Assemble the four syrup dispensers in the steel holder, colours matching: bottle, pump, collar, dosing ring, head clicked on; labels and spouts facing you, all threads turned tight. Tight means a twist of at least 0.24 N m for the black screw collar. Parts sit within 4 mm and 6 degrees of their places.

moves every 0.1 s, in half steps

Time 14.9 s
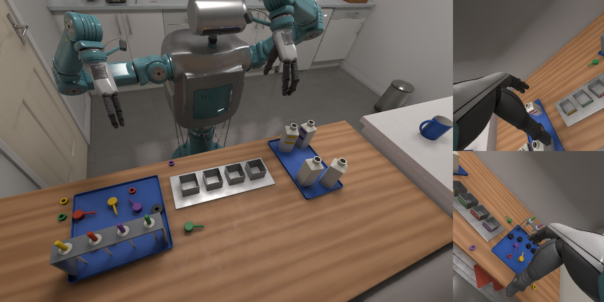C548 R426607384500600500543500410096t515488623i521606624m504606625e371611427 L546581403500600500457500590096t515512623i523394624m506394625e583561474

hold
hold
Li501500500
Li502500500m501500500
Li502500500m502500500
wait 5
R500496500 L498494501e502504495
R499484503e498484505 L499482503e503504486
R499468503e496466510 L500468504e502498482
R499454503e493448516 L500454504497500499500e495488483
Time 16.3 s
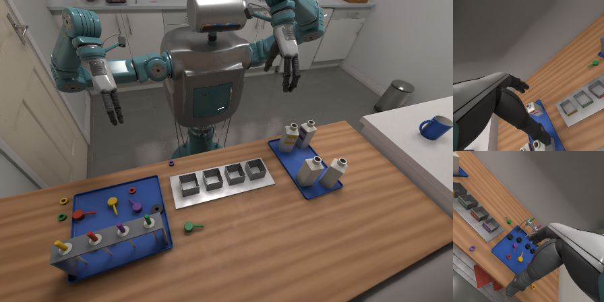C548 R426603384500600500543500410096t515488623i521606624m504606625e371607428 L546577404500600500457500590096t515512623i523394624m506394625e583561472

R499446503e492436518 L499446503e487482484
R499454503e494444517 L498454501500500500500e487480488
R500462500500500500500e493452516 L499462498e490480491
R500460500497500499500e493452516 L499464498e491476495
R500460500e493448516 L500462500e492474497
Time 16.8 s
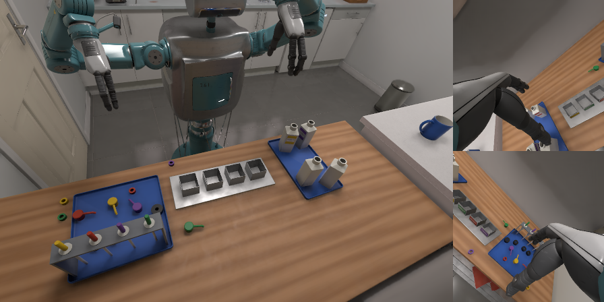C548 R426590384500600499543499410096t515488623i521606624m504606625e369591432 L546565404500600499457501590096t515512623i523394624m506394625e580556469

R500460500e494444517 L500460500e490474496
R501462497e494444517 L501462497e490476496
R501464497e494446517 L501464497e490476496
R501462497e494442517 L501462497e489478494
R502462499e494442517 L501464497e487480490
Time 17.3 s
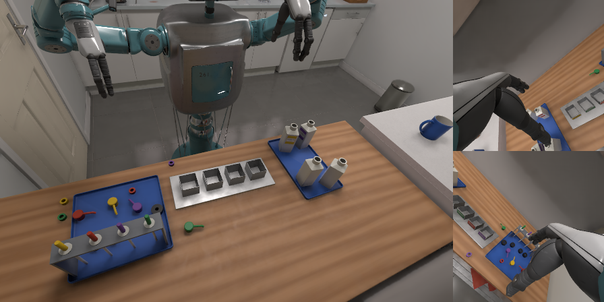C548 R426580384500600499543499410096t515488623i521606624m504606625e367576437 L546554403500600499457501590096t515512623i523394624m506394625e577549468

R502472499502500499500e494452513 L501474497e492488490
R501488497e497472508 Le495502487
Re499490503 L501500497502500499500
hold
L500498500500500500500
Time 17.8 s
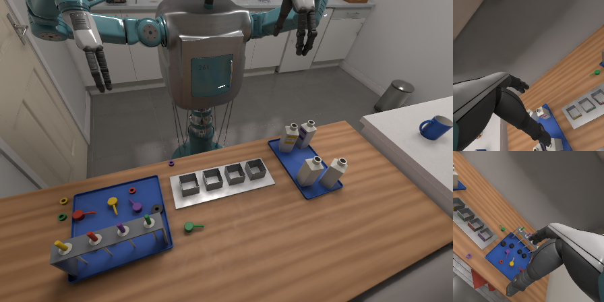C548 R426577384500600500543500410096t515488623i521606624m504606625e366569439 L546552403500600500457500590096t515512623i523394624m506394625e576548466

hold
hold
L500498500 B501494500
B503480500
B505466501
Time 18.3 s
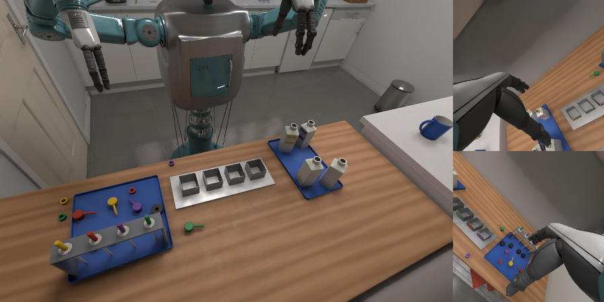C548 R424576383500600500543500410096t515488623i521606624m504606625e363569437 L544551402500600500457500590096t515512623i523394624m506394625e573548464

B506459501
B505463501
B503476501
hold
hold
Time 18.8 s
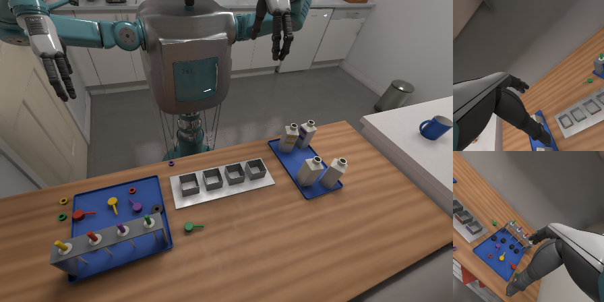C548 R410577373501600500543500410096t515488623i521606624m504606625e350569428 L530551392500600500457500590096t515512623i523394624m506394625e560548455

hold
hold
hold
hold
hold
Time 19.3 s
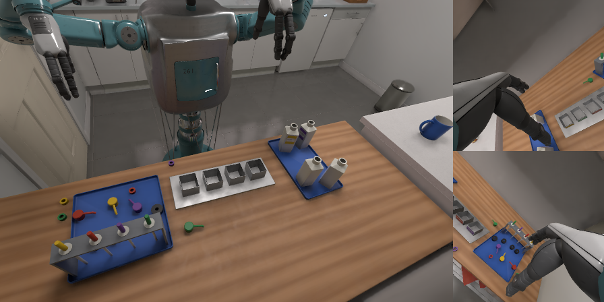C548 R411576373500600500543500410096t515488623i521606624m504606625e351569429 L531551393500600500457500590096t515512623i523394624m506394625e561548456

hold
hold
hold
L510512504500498500500t500499500i501505501m500502500e513502506
L523526510500492500500t500493501i501510501m500507500e531502518
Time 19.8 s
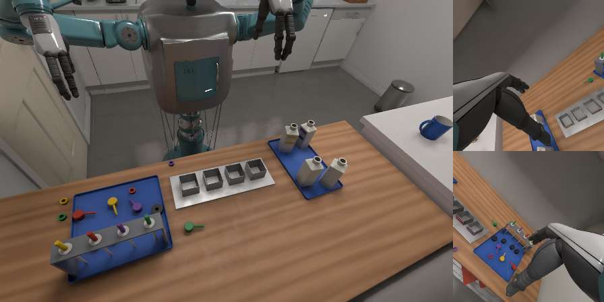C548 R411576373500600500543500410096t515488623i521606624m504606625e351569429 L531552393500600500457500590096t515512623i524396625m506394625e562548456

L547552520500486500500t500488501i500514501m500512500e559504539
L566574532500480500500t500485501i500512500m500512500e578504562
L579586537500476500500t500487500i500511500m500512500e579502574
L580586539501476502500t500488500i500511500m500512500e570500578
L579584537501476502500t500487500i500511500m500512500e561516566
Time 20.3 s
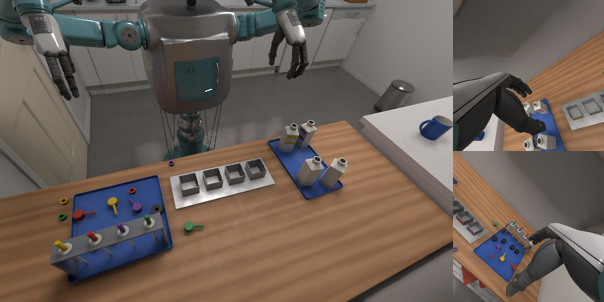C548 R411576373500600500543500410096t515488623i521606624m504606625e351569429 L549571401500600500441501581064t515493624i524416626m506412625e580549472

L579584537501476502500t500487500i500511500m500512500e556536555
L579586537500476500500t500489500i500505500m500512500e551548548
L579584537502476499500t500498500i500505500m500505500e545546549
L579584537502476499500t500498500m500504500e539544549
L577584538500476500500t500498500
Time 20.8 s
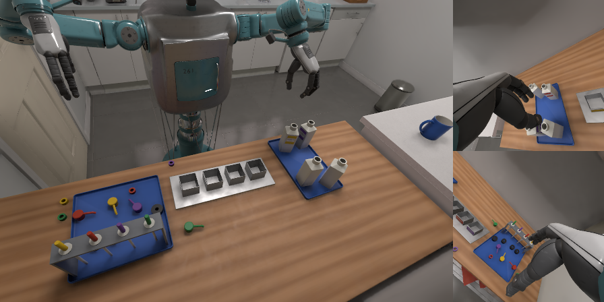C548 R411576373500600500543500410096t515488623i521606624m504606625e351569429 L568592410500600500426500567040t515481625i524426626m506426625e593560486

L577584538500476500500t501487497i499507498m500507498
L579584537500476500500t500498500i500502500m500501500
L579586537500478500500i500499500
L577586538502478499500t499505501
L575586537502476499500
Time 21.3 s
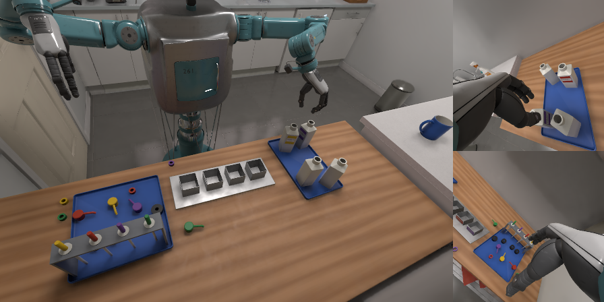C548 R411576373500600500543500410096t515488623i521606624m504606625e351569429 L591617421500600500412500548034t515477624i524429625m506428625e600573500

L572584534500476500500
L553564524499482498500
L532540515499490498500
L518524508500494500500
L513516506500496500500
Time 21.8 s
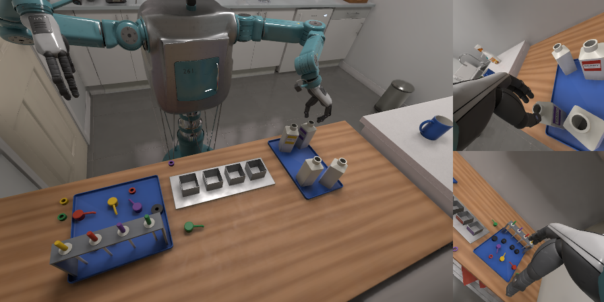C548 R411576373500600500543500410096t515488623i521606624m504606625e351569429 L603632427500600500406500535035t515478624i524428625m506428625e602580507

L505510502
L501504502
hold
hold
L499510498
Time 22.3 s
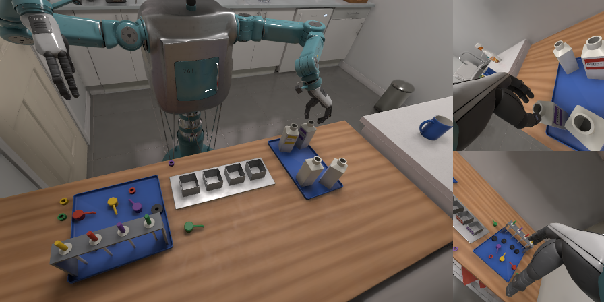C548 R411576373500600500543500410096t515488623i521606624m504606625e351569429 L604633428500600500406500534035t515478624i524428625m506428625e602580507

L499522498t500499500i500501500m500501500
L499528498t500496500m500502500
L499522498t500498500
L498516501t500495500i500504500m501505500
L500508500t500496500i500504500
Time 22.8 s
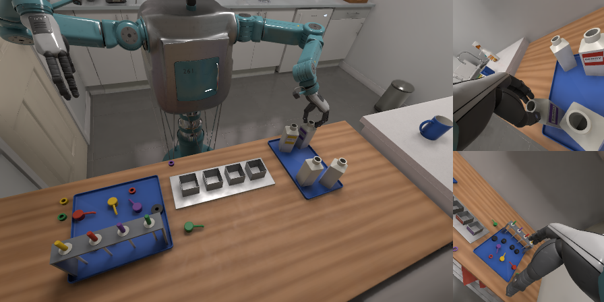C548 R411576373500600500543500410096t515488623i521606624m504606625e351569429 L604639428500600500406500534028t515474624i524431625m506432625e602582506

L500504500t500496500i500504500m500505500
Lt500496500i500504500m500505500
Lt500501500i500504500m500501500
Li500504500
Lt500499499i500499500m500502499
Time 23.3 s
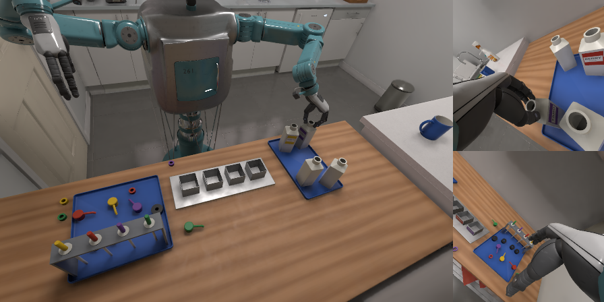C548 R411576373500600500543500410096t515488623i521606624m504606625e351569429 L604639428500600500406500534024t515474624i524436625m507435626e602583506

Lt500493499i500501500m500504499
L500500500t501491498i500501499
L502488499i500503499m500504499
L503472492t500492498i499504499m499505498
L513442467
L516418442t500492498e492462452
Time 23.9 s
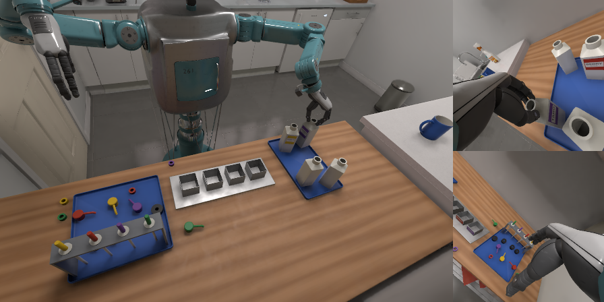C548 R411576374500600500543500410096t515488623i521606624m504606625e351569429 L605633425500600500406500534021t515472624i524435625m506435625e601581504

L503410426
L482416421t500490498m500506498
L456430421500506500500t501489498i500505499
L435442422499514498500t501489497
L418458429499528498500
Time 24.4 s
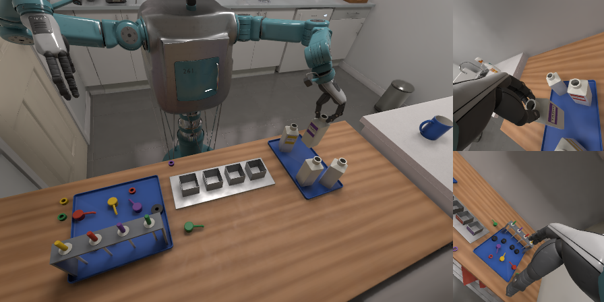C548 R411576373500600500543500410096t515488623i521606624m504606625e351569429 L598613404500600500408500539021t515471624i524436625m506435625e595571484

L408470435500542500500i499505498e472478451
L399480441498546501500e475484458
L394488445498546501500e472488455
L392500450500548500500
L391498453500548500500
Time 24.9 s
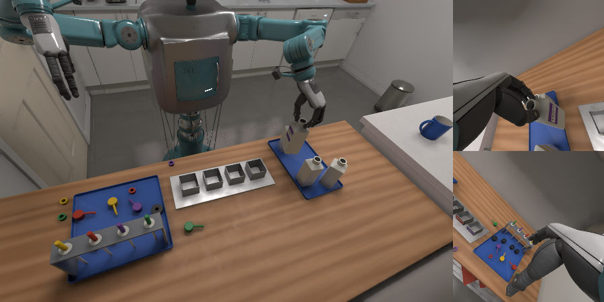C548 R411576373500600500543500410096t515488623i521606624m504606625e351569429 L571608388501600500431500572020t515471624i524436625m506435625e587568472

L389508458500546500500
L389510460498546501500e465502456
L388512461499548503500
L389512464501548502500
L388514467500546500500
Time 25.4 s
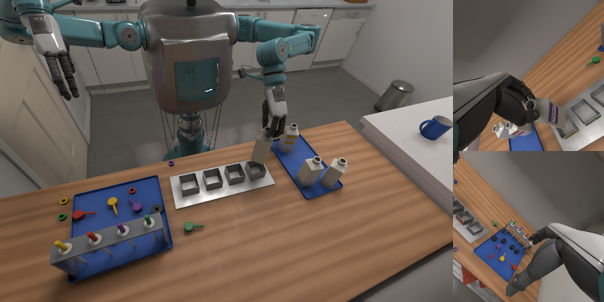C548 R411576373500600500543500410096t515488623i521606624m504606625e351569429 L541610378500600500468500595020t515471624i524436625m506435625e577569459

L388518467498546501500e453514456
L389522469496546501500e452516459
L388524471494546502500e450518462
L388524473491546504500e455524468
L389524475487548505500e453528467
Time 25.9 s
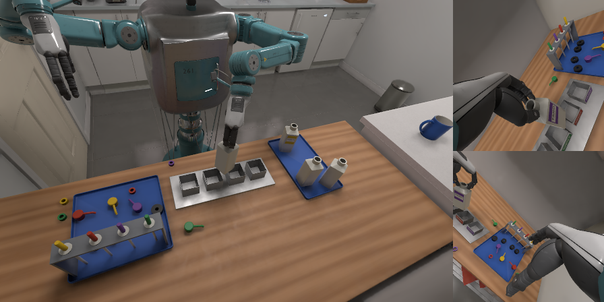C548 R411576373500600500543500410096t515488623i521606624m504606625e351569429 L510616370499600497511503599020t515471624i524436625m506435625e564574448

L389526475484548504500e452532472
L394526477484544504500e451534474
L421520484484532504500e468528485
L451512491484520504500
L473508496489512504500
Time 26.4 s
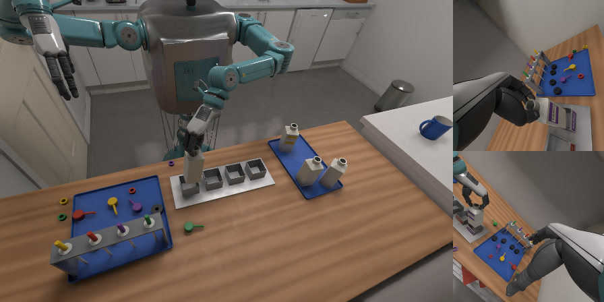C548 R411576373500600500543500410096t515488623i521606624m504606625e351569429 L487622364494599486542516589020t515471624i524436625m506435625e554581443

L480506499493508503500
L489504500496504501500
L496502500498502501500
hold
L502498499
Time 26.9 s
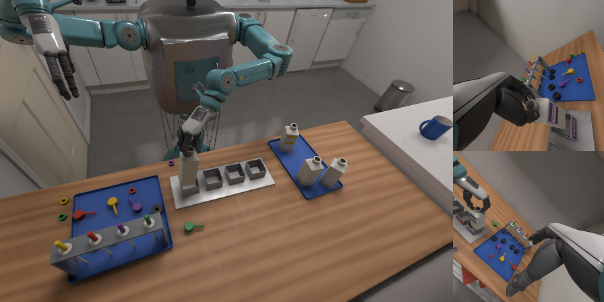C548 R411576373500600500543500410096t515488623i521606624m504606625e351569429 L484623364491598481547521586020t515471624i524436625m506436625e553583443

L502500499t500489498
L503512501497500499500
L504522505496502500500
L509518518497502499500
L512510525
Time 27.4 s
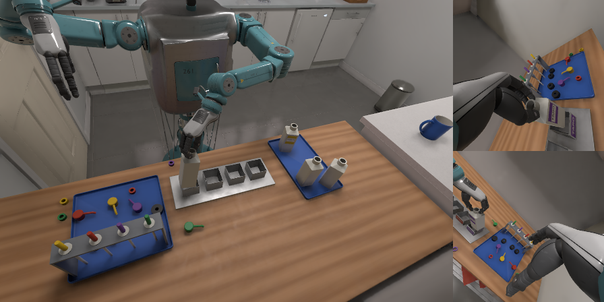C548 R411576373500600500543500410096t515488623i521606624m504606625e351569429 L485626365491597479547522585020t515471625i524436625m506435625e556585444

L503514507509500494500
L491522482518500491500
L482530466520500490500
L482536464520500490500
L485536474517500493500
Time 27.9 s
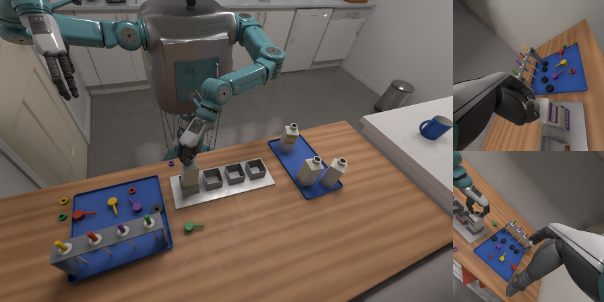C548 R411576373500600500543500410096t515488623i521606624m504606625e351569429 L483633362498600493549507587021t515471625i524436625m506436625e545586440

L491530482511500496500
L496522491
L499516496
hold
hold
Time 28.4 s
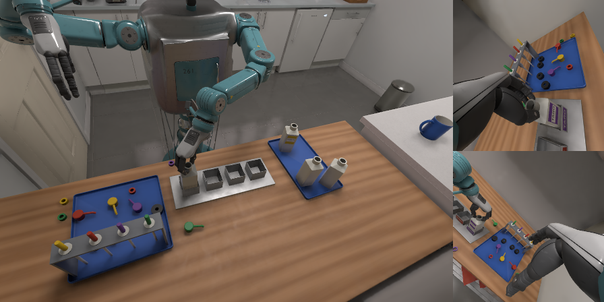C548 R411576373500600500543500410096t515488623i521606624m504606625e351569429 L482638360500600498549502587020t515471625i524436625m506435625e538588439

hold
Lt500494499i499502500m500503499
Lt499500500i500501500m500501500
Lt500501500i500499500m500499500
L500500500t500502500i500498500m500498500
Lt500502500i500497500m500497500
Lt500502500i500497500m500497500
Lt500507500i500492500m500493500
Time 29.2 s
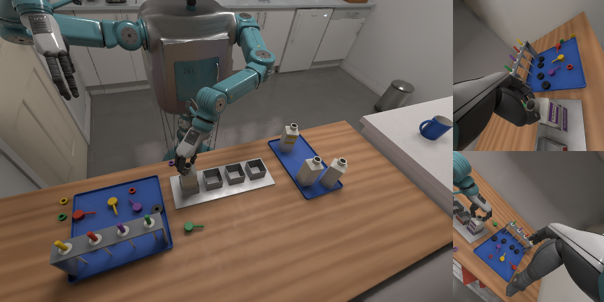C548 R411576373500600500543500410096t515488623i521606624m504606625e351569429 L482638360500600498549502587028t515475625i524432625m506431626e538588439

hold
Li500496500
hold
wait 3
L500498500
L500490500t501498499i500502500m500502499
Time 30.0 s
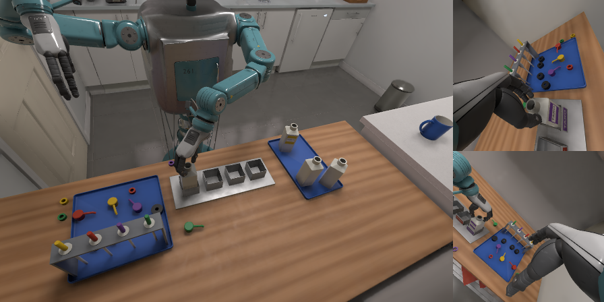C548 R411576373500600500543500410096t515488623i521606624m504606625e351569429 L482637360500600498549502587039t515480625i524426625m506426626e538588439

L500476500502500499500
L523462504502498499500t500498500m500501500e521472505
L560452511500496500500
L593456517500492500500
L609472519502488499500
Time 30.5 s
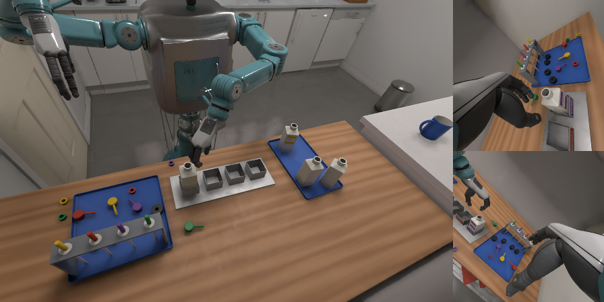C548 R411576373500600500543500410096t515488623i521606624m504606625e351569429 L496627362501600498545501589035t515478625i524428625m506427625e549582441

L612488518502488499500
L612496518502488499500e580496539
L612502518503488501500e575496543
L614502517501488502500
L614504517500488500500
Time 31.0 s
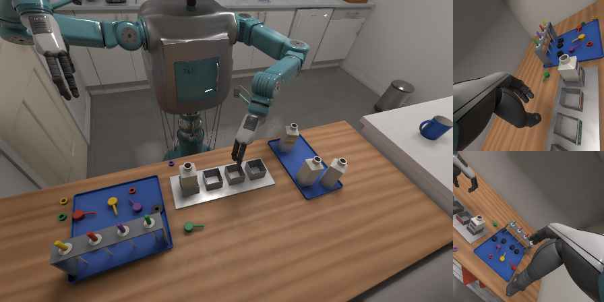C548 R411576373500600500543500410096t515488623i521606624m504606625e351569429 L527627367500600499534501594035t515478625i524428625m506427625e570582451

L612506518502488499500
L612508518502486499500
L614510517502486499500e543502543
L614510515500488500500e538502541
L614510515500488500500e533504534
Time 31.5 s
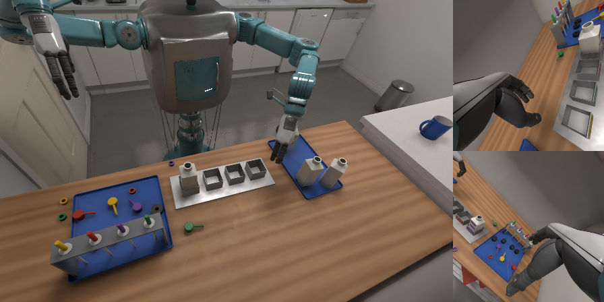C548 R411576373500600500543500410096t515488623i521606624m504606625e351569429 L557629371500600499523501597035t515478625i524428625m506427625e583583463

L614512515502488499500
L614510515502488499500
L611510514500488500500
L611510514500486500500
L597510511500488500500
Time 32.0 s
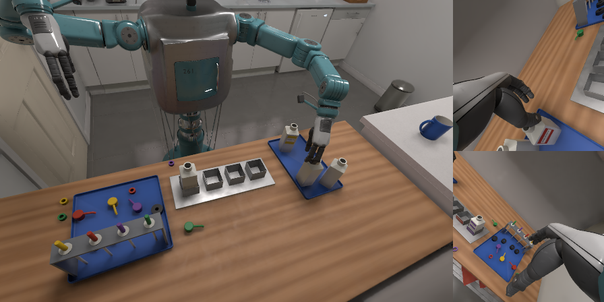C548 R411576373500600500543500410096t515488623i521606624m504606625e351569429 L587632375500600500511500599035t515478625i524428625m506427625e588586470

L566508508499492498500
L538504504499496498500
L527500502
L516502502500498500500
L506502500
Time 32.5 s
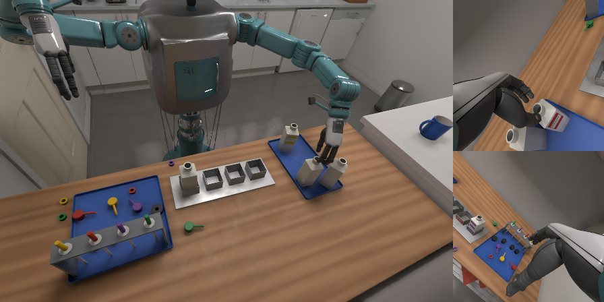C548 R411576373500600500543500410096t515488623i521606624m504606625e351569429 L596633376500600500508500600035t515478625i524428625m506427625e589587471

hold
hold
hold
L500512500
L499526498t500499500i500501500m500502500e497504499
L497530499t500496499m500502499
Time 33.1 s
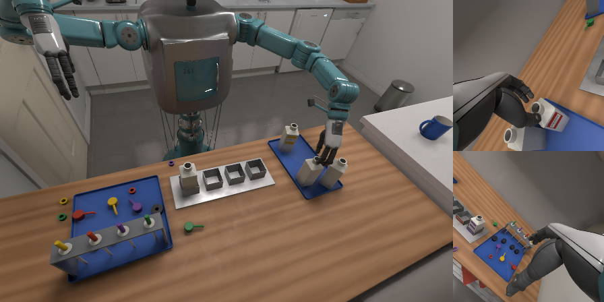C548 R411576373500600500543500410096t515488623i521606624m504606625e351569429 L596634376500600500508500600035t515478625i524428625m506428625e589588471

L498524501t500497500i500502500m500502500
L501518502t500495500i500504500m500505500
L502510499i500504500
Lt500496500i500504500m500505500
Lt500496500i500504500m500505500
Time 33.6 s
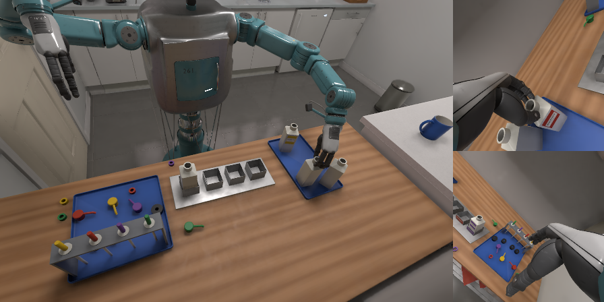C548 R411576373500600500543500410096t515488623i521606624m504606625e351569429 L596639376500600500508500600025t515473624i524433625m506433625e588590471

Lt500501500i500504500m501500500
Lt500501500i500505500
Lt500497499i499500500m500502499
Lt501491498i500501499m499504499
L500498500t501490498m499505499
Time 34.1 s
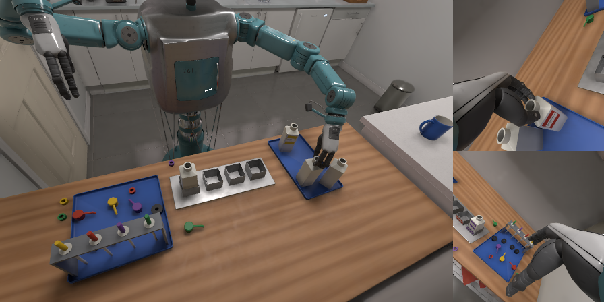C548 R411576373500600500543500410096t515488623i521606624m504606625e351569429 L596639376500600500508500600022t515473624i524435625m506435625e588590471

L500488500t500492498i500502499m500504499
L493472498i499503499
L463450493t500492498i499504499m500505498
L429436489500498500500
L404442486t501491498
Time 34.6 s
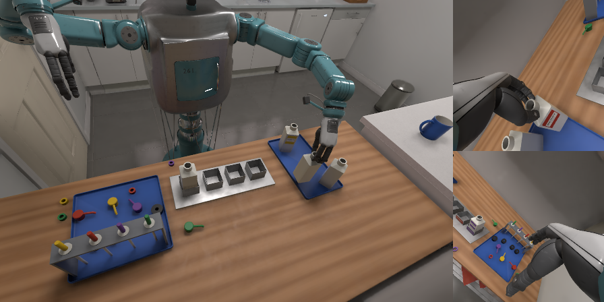C548 R411576373500600500543500410096t515488623i521606624m504606625e351569429 L588630375500600500508500600021t515471624i524435625m506435625e588585470

L395458484500496500500t501490498i499504499m500506498e488468481
L389470481501496502500t501489497i499505499
L388476482t501488497m500507498
L386482483500498500500
L386486483500496500500
